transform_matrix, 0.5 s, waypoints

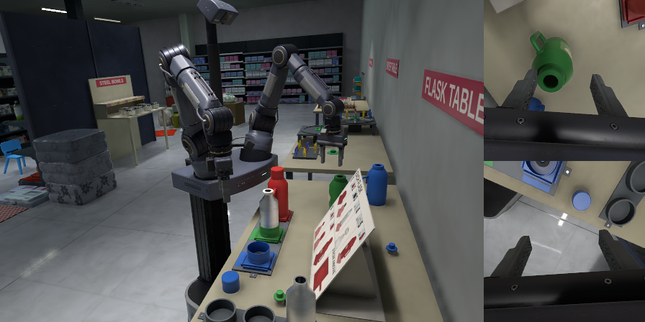R 392 -384 308, 0 0 -100, 81 -58 0, 84. L 452 172 262, -1 0 -100, -100 -4 1, 66. Base. Camera 1062 -987 690, -67 68 -30, 73 68 -6
right matrix: 0.582 0.813 -0.001 0.392 0.813 -0.582 0.001 -0.384 0.000 -0.002 -1.000 0.308; gripper: 0.084
left matrix: 0.038 -0.999 -0.007 0.452 -0.999 -0.039 0.002 0.172 -0.002 0.007 -1.000 0.262; gripper: 0.066
base: 0.000 0.000 0.000

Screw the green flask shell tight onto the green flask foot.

right matrix: 0.582 0.813 -0.001 0.392 0.813 -0.582 -0.001 -0.383 -0.001 -0.001 -1.000 0.308
left matrix: -0.093 -0.996 -0.003 0.469 -0.996 0.093 0.002 0.218 -0.002 0.003 -1.000 0.255
